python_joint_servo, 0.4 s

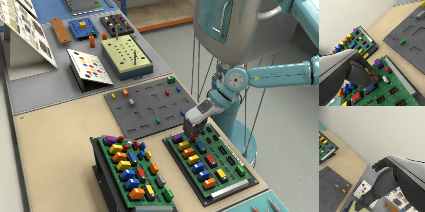R joints 123 2 -87 89 -101 92 -94, 467 69 393, 0 0 -100, 100 0 0, 96, tips 15 -12 123, 21 106 124, 4 106 125. L joints 0 75 -24 121 26 -45 59, 412 374 47, 6 -1 -100, -100 -3 -6, 0, tips 15 -36 124, 16 -59 125, 7 -44 63. Torso joints 330. Base. Camera 806 944 780, -32 -67 -67, -91 42 1
right.servo_j([2.141, 0.033, -1.522, 1.547, -1.756, 1.609, -1.635])
right.gripper.move(0.096)
right.move_thumb(0.015, -0.012, 0.123)
right.move_index(0.021, 0.106, 0.124)
right.move_middle(0.004, 0.106, 0.125)
left.servo_j([-0.007, 1.317, -0.416, 2.118, 0.450, -0.791, 1.022])
left.gripper.move(0.000)
left.move_thumb(0.015, -0.036, 0.124)
left.move_index(0.016, -0.059, 0.125)
left.move_middle(0.007, -0.044, 0.063)
torso.move(0.330)
base.move(0.000, 0.000, 0.000)

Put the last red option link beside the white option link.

left.servo_j([-0.007, 1.310, -0.418, 2.118, 0.439, -0.795, 1.023])
left.move_thumb(0.017, -0.049, 0.120)
left.move_index(0.018, -0.047, 0.121)
left.move_middle(0.007, -0.045, 0.063)
